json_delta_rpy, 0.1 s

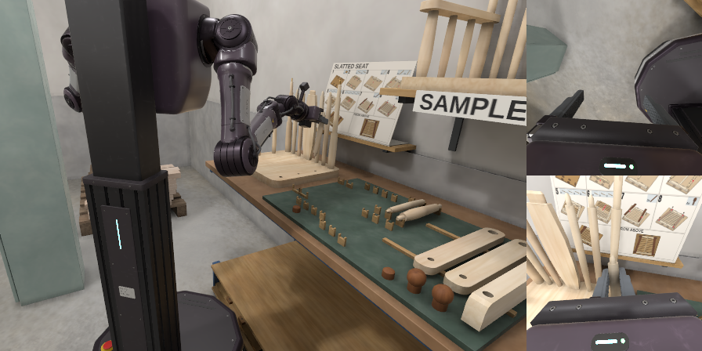R 435 -454 1003, 74 -59 -32, -58 -80 13, 17. L 188 270 574, -1 23 -97, -29 -93 -22, 110. Base. Camera -720 -475 1162, 93 20 -32, 22 -98 3

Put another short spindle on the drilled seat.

{"right": {"position": {"x": -1.4, "y": 3.8, "z": -4.0}, "rotation": {"roll": -0.9, "pitch": -3.6, "yaw": 1.4}, "grip": 0.00}}
